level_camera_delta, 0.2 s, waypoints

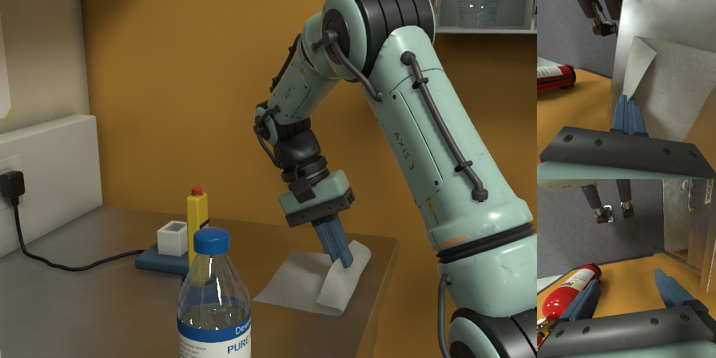R 443 218 745, 0 100 0, -95 0 32, 94. L 107 355 843, 39 91 -13, -86 41 29, 2. Camera 1276, 0 27 96, 100 0 0

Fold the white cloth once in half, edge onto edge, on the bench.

R500500500 L471500510506500521498
